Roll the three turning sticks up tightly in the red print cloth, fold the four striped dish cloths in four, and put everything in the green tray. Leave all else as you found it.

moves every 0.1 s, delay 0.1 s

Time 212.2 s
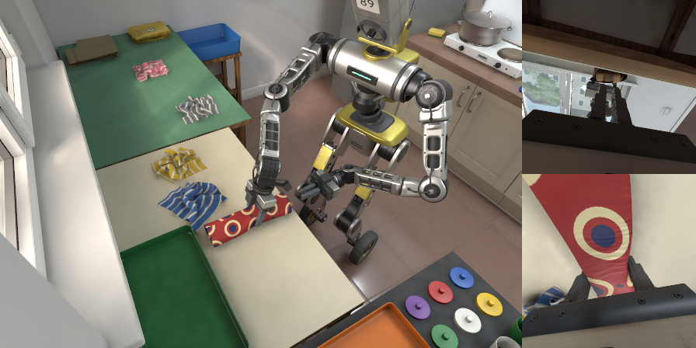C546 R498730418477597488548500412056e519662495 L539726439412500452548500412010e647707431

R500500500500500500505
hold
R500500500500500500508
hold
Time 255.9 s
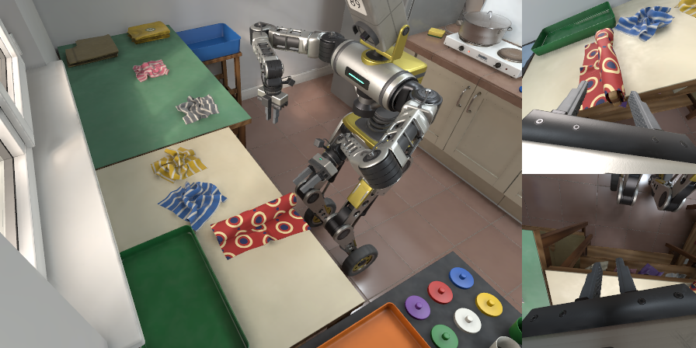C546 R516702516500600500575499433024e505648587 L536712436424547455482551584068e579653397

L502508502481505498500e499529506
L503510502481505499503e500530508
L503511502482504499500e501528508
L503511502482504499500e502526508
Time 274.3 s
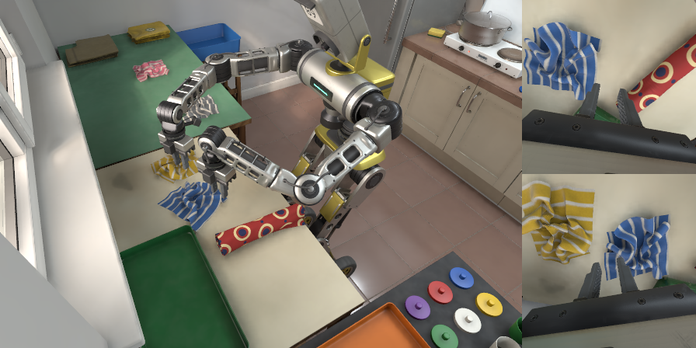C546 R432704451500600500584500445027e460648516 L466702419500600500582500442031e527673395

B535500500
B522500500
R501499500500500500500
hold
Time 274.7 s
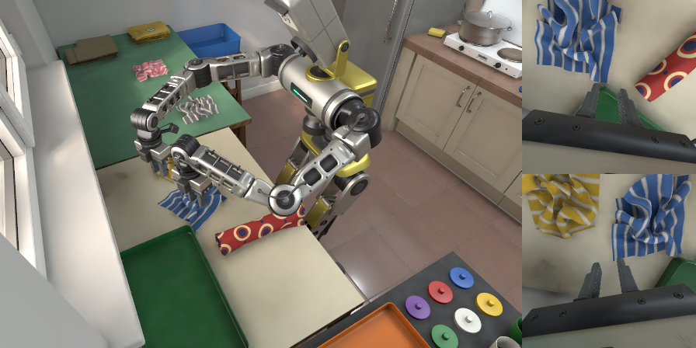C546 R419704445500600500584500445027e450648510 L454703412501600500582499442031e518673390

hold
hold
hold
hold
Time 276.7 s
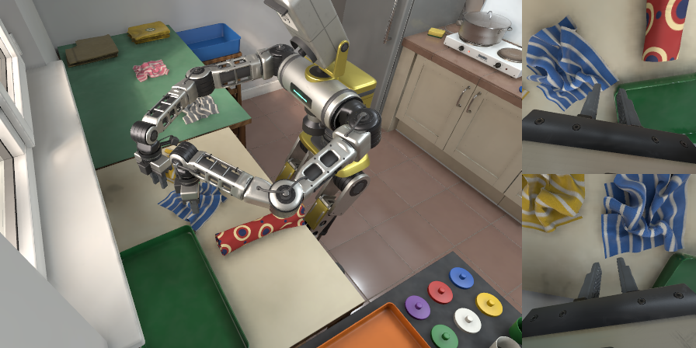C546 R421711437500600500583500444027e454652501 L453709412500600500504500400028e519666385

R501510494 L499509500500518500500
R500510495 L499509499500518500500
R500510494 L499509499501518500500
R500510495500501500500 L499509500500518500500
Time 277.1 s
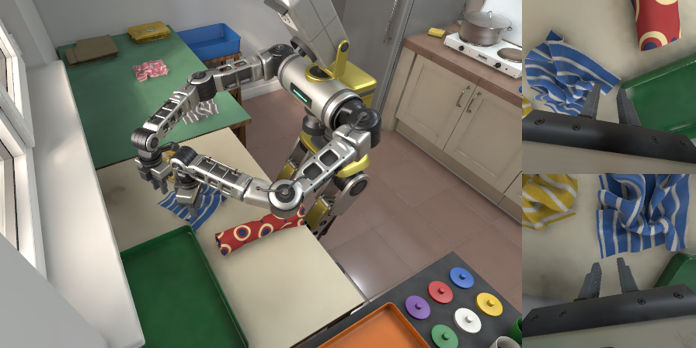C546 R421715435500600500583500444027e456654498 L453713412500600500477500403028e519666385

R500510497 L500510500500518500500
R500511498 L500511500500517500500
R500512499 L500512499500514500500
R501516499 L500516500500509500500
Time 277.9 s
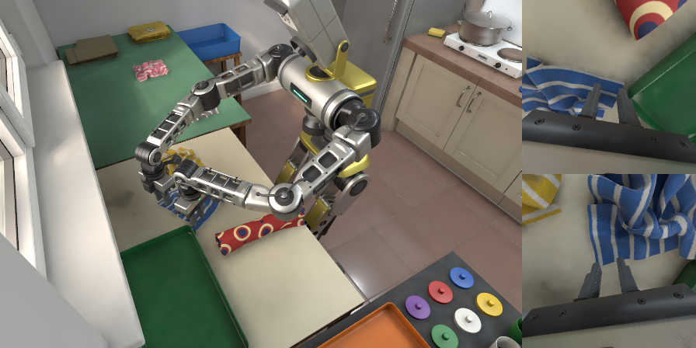C546 R421727434500600500583500444027e459660494 L453726412501600500451500413028e520671386

hold
hold
R500500500
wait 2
L500499500
R501500500 L501499500
hold
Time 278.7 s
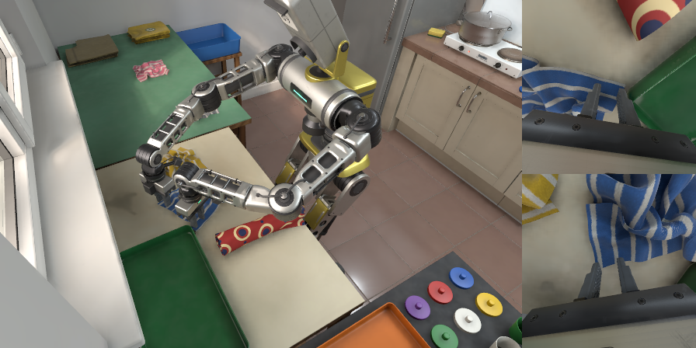C546 R421728434500600500583500444027e459661494 L453726412500600500451500413028e520671386

hold
hold
R500504501 L500506500
R501508501 L500512500
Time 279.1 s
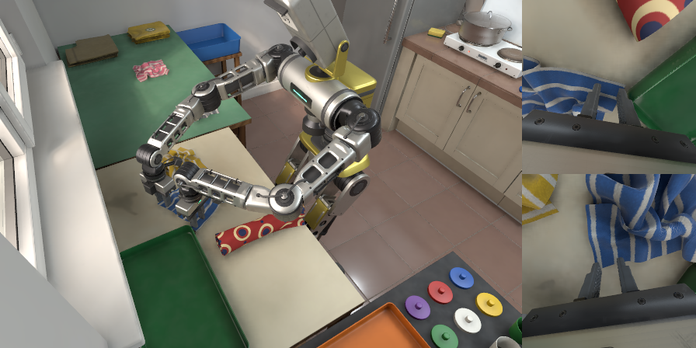C546 R421729434500600500583500444027e459661494 L453727412500600500451500413028e520671386

R501509501 L500513500
R500507500 L500510500
R499505500 L500509500
R499504499 L500510500
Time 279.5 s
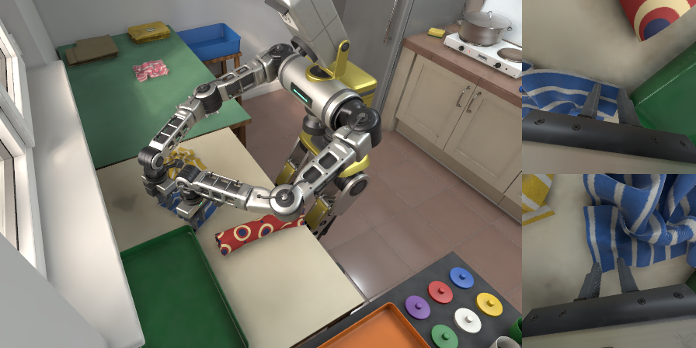C546 R421731434500600500583500444027e459663494 L453730412499600499451499413027e521672387

hold
R500501500 L500504500
hold
hold
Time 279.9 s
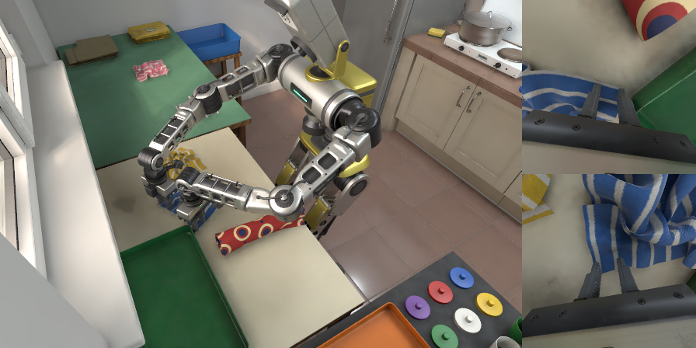C546 R421732434500600500583500444027e459663494 L453732412500600500451500413028e521673387

R500501500500500500494 L500502500500500500493
hold
hold
hold
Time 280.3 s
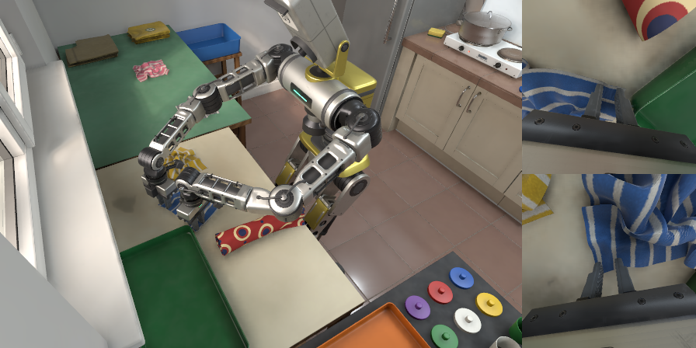C546 R421732434500600500583500444021e459663494 L453732412500600500451500413021e521673387

R500501500500500500495 L501502500500500499496
hold
L500502500500500500500
R500501500500500500495 L500502500500500500494
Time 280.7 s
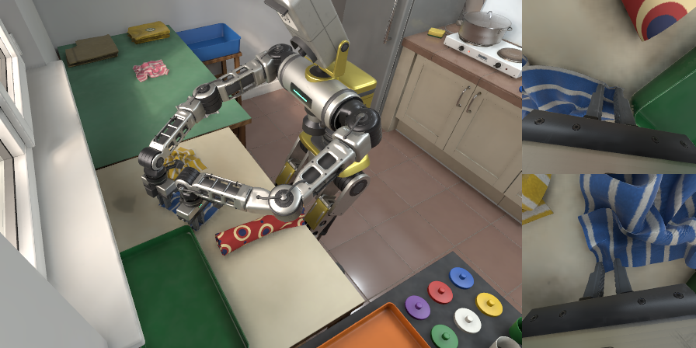C546 R421732434500600500583500444017e459663494 L453731412500600500451500413017e521673387

hold
hold
R499502500500500500494 L501502500500500500494
R499502500500500500494 L501502500500500500494
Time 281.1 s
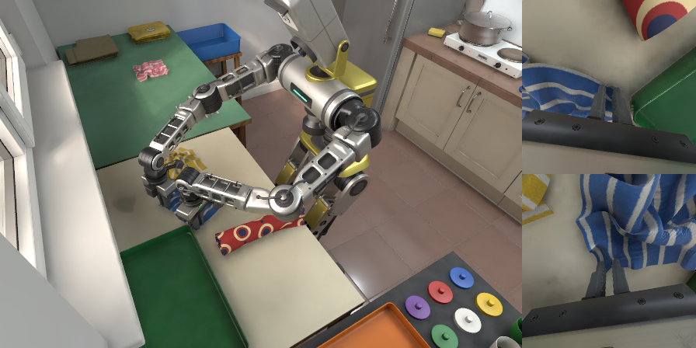C546 R421732434500600500583500444003e459663494 L453731412500600500451500413003e521673387

R500502500500500500495
hold
hold
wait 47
R500494501501501499500 L501496500500501500500
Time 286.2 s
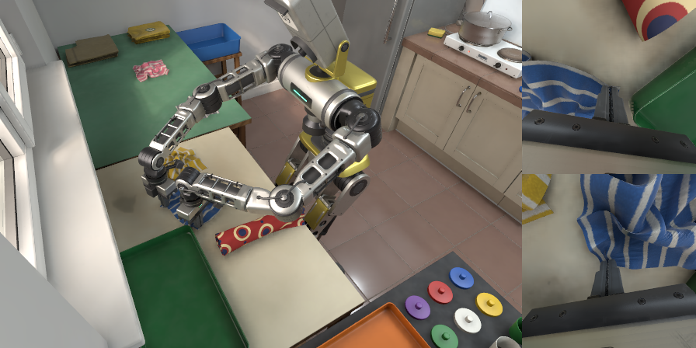C546 R421732434500600499583500444001e459663494 L453731412500600500451500413003e521673387

R500486503501502499500 L502488500500503500500
R501475504500503500500e490485513 L502478500500504500500
R502469506500504501500 L502472501500504500500
R503468506500504500500 L503470501500505500500e499485493
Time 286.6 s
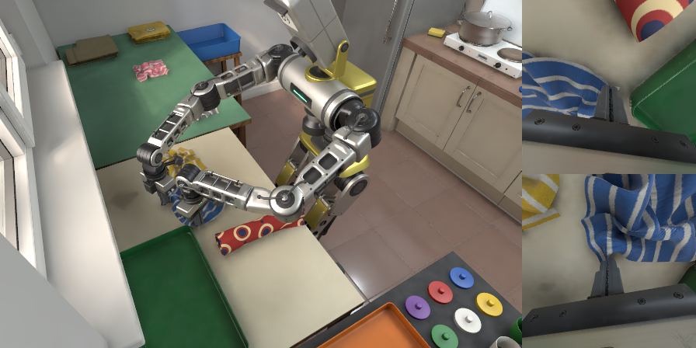C546 R422724435500600500581500441001e456658499 L454725412500600500447500415003e521670385

R504470506500505500500 L504472501500506499500e499484494
R507470506500506500500 L506473501500506499500
R510469508500506500500 L507472501500507500500
R513468509500506499500 L509470501500508500500
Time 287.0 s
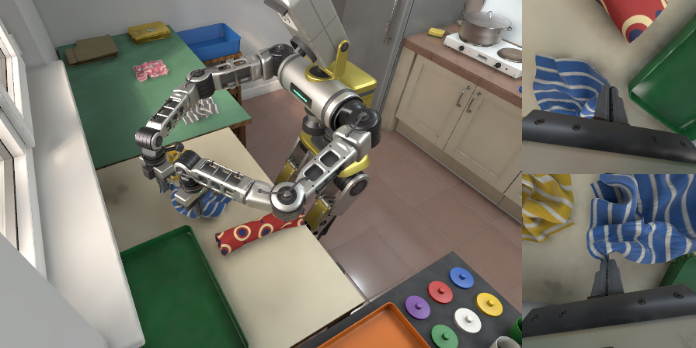C546 R424711438500600500576500435001e452651505 L456713413500600500440500420003e521664382

R515467511500507499500 L510469502500508500500
R516466512500507500500 L512469502500507500500
R518467512500506500500 L513469501500507500500e504480490
R519467512500506500500e497482516 L513469501500508500500e506472488
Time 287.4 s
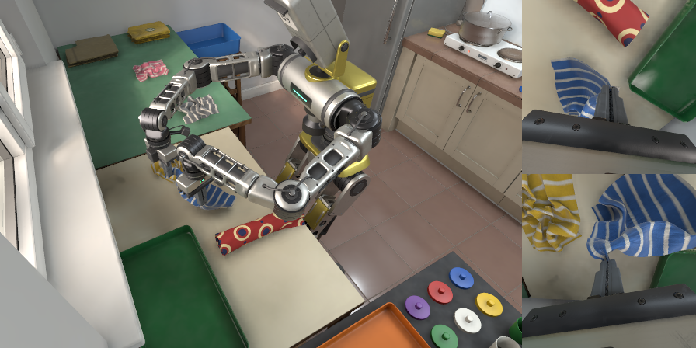C546 R431697443499600500569500428001e450645513 L460700413500600500431500427003e523658378

R520468513501507499500 L513470501500508500500e506469489
R519469513501507499500 L513471502500508499500e506467491
R518472512500507500500 L512473502500508499500e506472493
R518474511500506500500e499492508 L512475501500507500500e507477494
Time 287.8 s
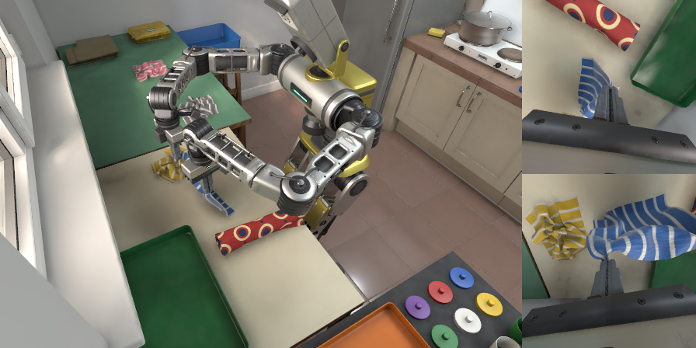C546 R439683448500600500562500422001e449638519 L466687414500600499423500436003e525645374

R516476510500507500500e500490508 L511478501501507500500e507479495
R514481508500507499500 L509482500501508499500e505486497
R511484507500507499500 L507485500500508499500e504490498
R508489505500506499500 L506489501500508500500e504491498
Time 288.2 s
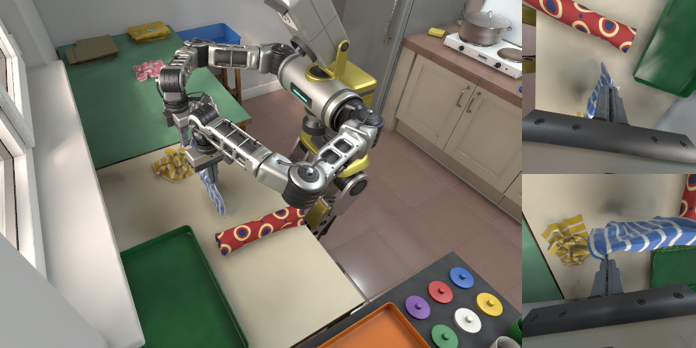C546 R445674452500600500554500416001e450635523 L470678414500600500416500445003e528638373

R505493503500506500500e501490503 L504493501500507500500e503492499
R503496502 L501497500500504500500e501495500
R501499501
hold
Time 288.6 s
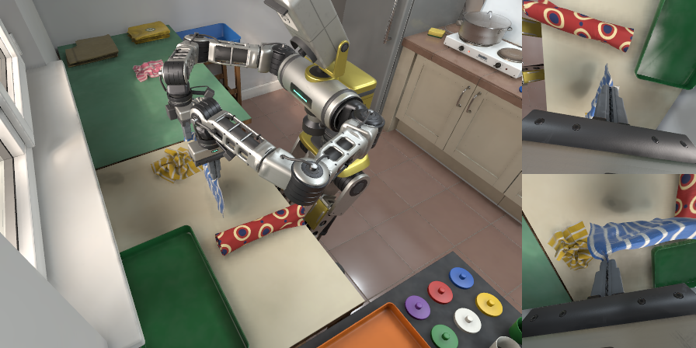C546 R448671453500600500548500412001e450632524 L472675414500600500412500452003e528636372

hold
hold
hold
hold
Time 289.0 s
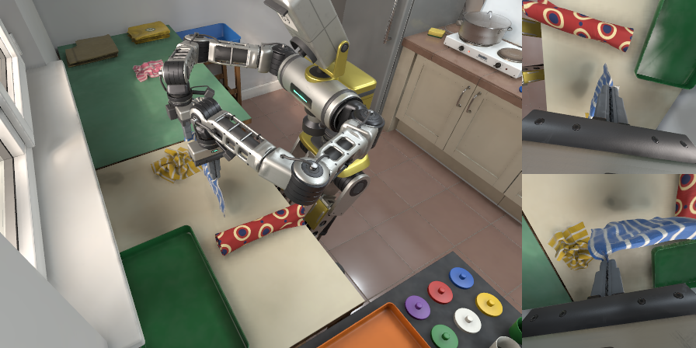C546 R447671453500600500548500412001e450632524 L472675414500600500412500452003e528636372

hold
hold
hold
hold
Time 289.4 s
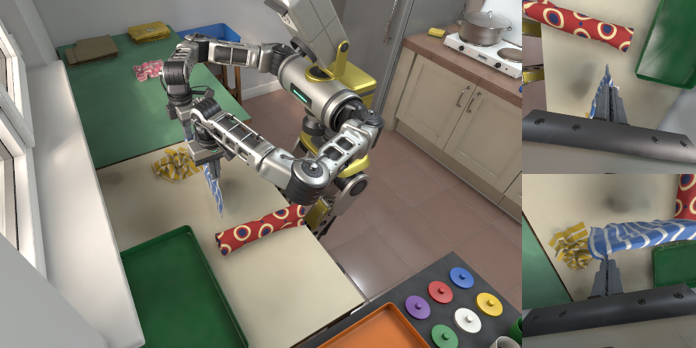C546 R447671453500600500548500412001e450632524 L472676414500600500412500452003e528636372

hold
hold
hold
R501505501 L502505500
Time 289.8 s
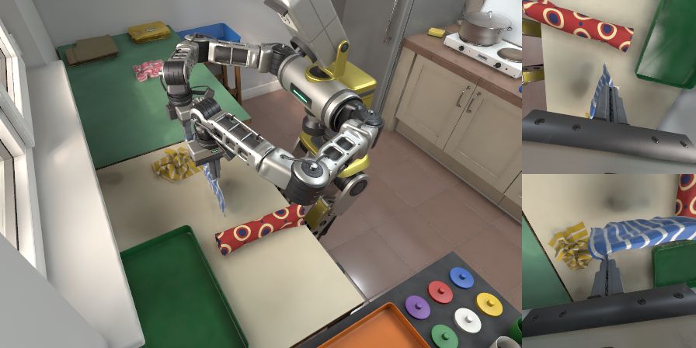C546 R447671453500600500548500412001e450632524 L472676414500600500412500452003e528636372

R503510502 L503510501
R504516504 L505516502
R506518505 L506518503
R507517505 L507517504
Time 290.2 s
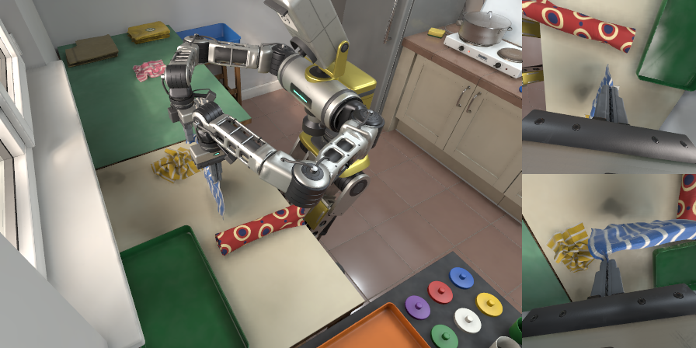C546 R449676454500600500548500412001e449636526 L473681415500600500412500452003e529639371

R508515505 L508514504
R511513506 L510512505
R512511507 L511511506
R513511508 L512511507
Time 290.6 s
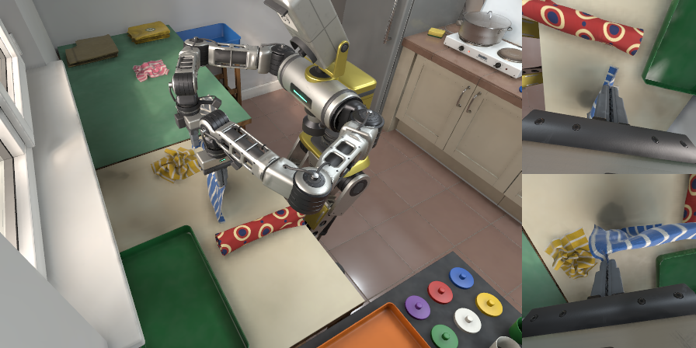C546 R453682457500600500548500413001e449638528 L477686417500600500412500452003e531642370

R514512508 L513512507
R514512507 L513513507
R514513507 L513513507
R515515508e500504506 L514515508
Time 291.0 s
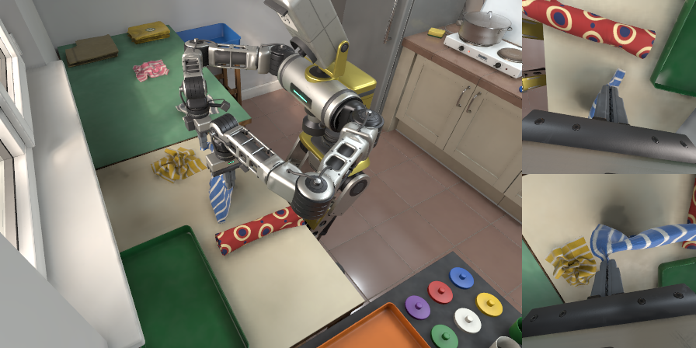C546 R459687460500600500548500412001e449641531 L482692420500600500412500452003e533645368

R516517509e500504507 L515516509
R516518510 L516518509
R517519510 L517519509
R518520510 L517519509
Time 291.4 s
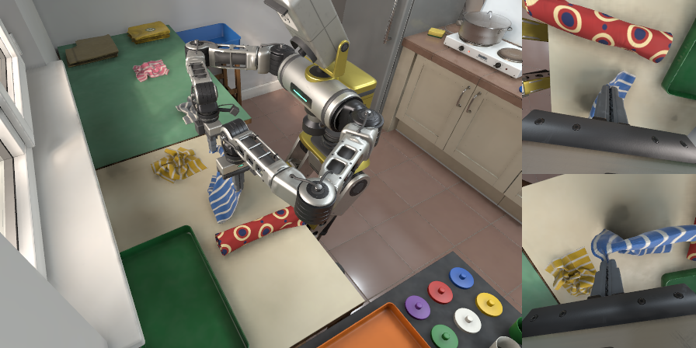C546 R466695464500600500548500412001e449644534 L489699423500600500412500452003e535649367

R518520510 L517519510
R517519510 L517519509
R516518509 L516518509
R515517508 L515517508
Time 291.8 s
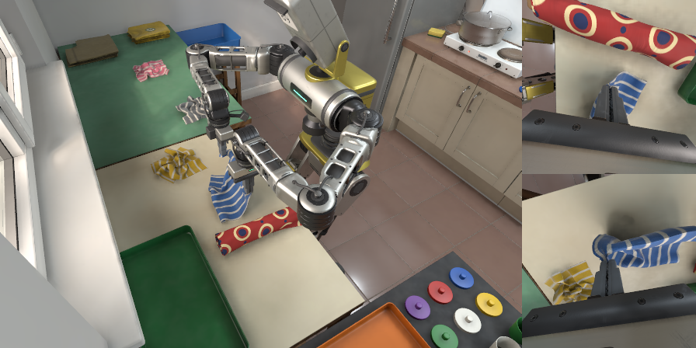C546 R473703468500600500548500412001e449648536 L496707427500600500412500452003e536653367

R513516507 L513515507e501505500
R511514507 L511513506
R510511505 L509511505
R507508504 L507508504
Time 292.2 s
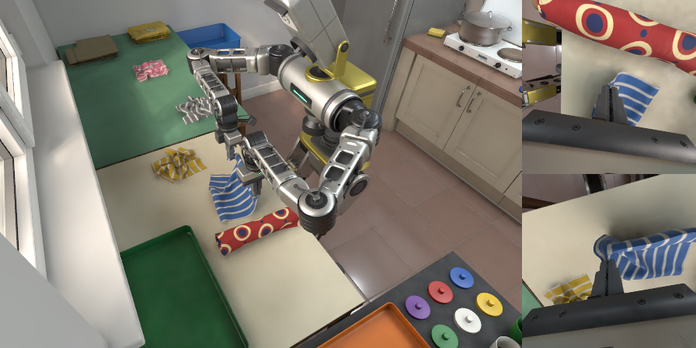C546 R479709471500600500548500412001e449652537 L502713430500600500412500452003e536656367

R504505502 L504505503
R502502501
hold
hold
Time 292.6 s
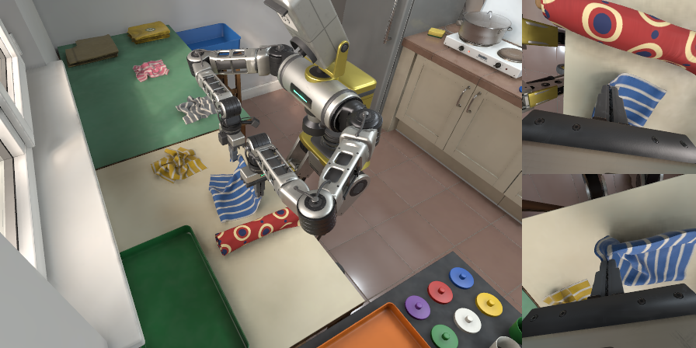C546 R480711472500600500548500412001e450653537 L503715431500600500412500452003e536657367

hold
R496494499 L497495498
R492488497 L494488496
R487480493 L489480493
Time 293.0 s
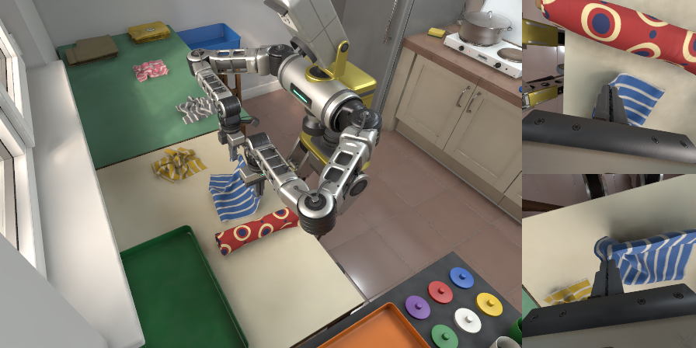C546 R479709471500600500548500413001e449651537 L502713430500600500412500452003e536655367

R483473491 L484474490
R478468489e498480497 L480468488
R476465488 L478466487
R475466487 L477467487
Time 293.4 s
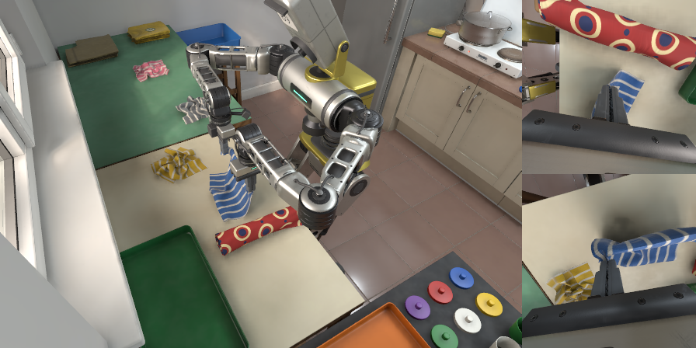C546 R470696467500600500548500412001e449644536 L494700426500600500412500452003e535648367

R475469487 L477470486
R475474487 L477474486
R475478487 L477479486
R473481486 L475481485
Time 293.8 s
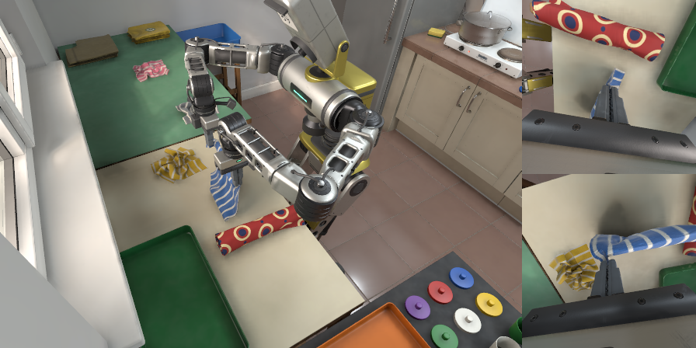C546 R459684461500600500548500412001e449639532 L484689420500600500412500452003e533643368

R471482484 L472482484
R469482483 L470482483
R468483483 L470483483e488488510
R469484484 L471485483e489487510
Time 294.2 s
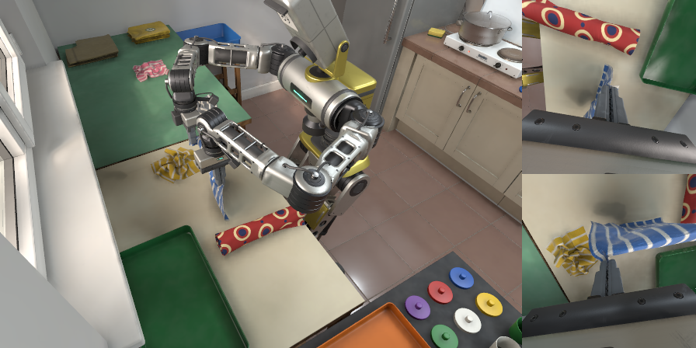C546 R446676454500600500548500412001e449636525 L471681413501600500412501452003e529639372

R471485485 L472486484
R474487486 L475488485
R478490488 L479490487
R484493491 L485493491
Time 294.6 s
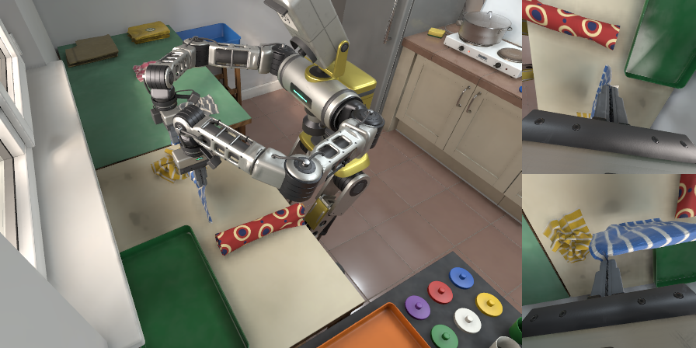C546 R435671448500600500548500412001e451633517 L461675407501600500412501452003e524636376

R490495495 L490496494
R495498498 L495498497
hold
hold
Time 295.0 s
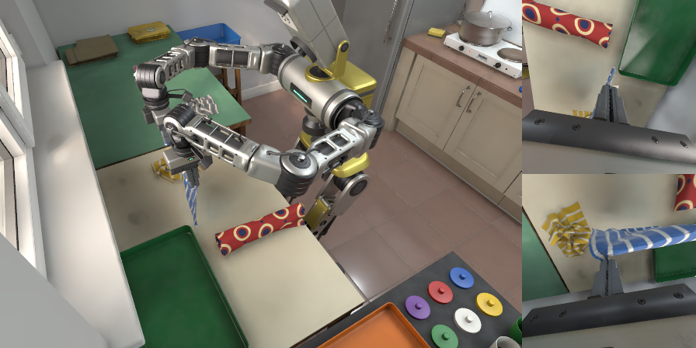C546 R433670447500600500548500412001e451632514 L458674405500600500412500452003e523635378

hold
hold
hold
hold
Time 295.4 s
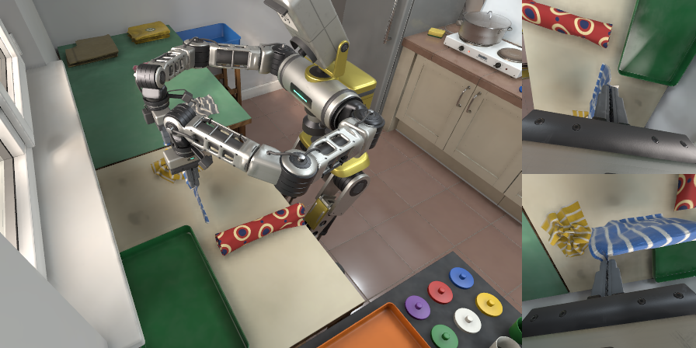C546 R433670447500600500548500412001e451632514 L458674406500600500412500452003e523635378

hold
hold
hold
hold
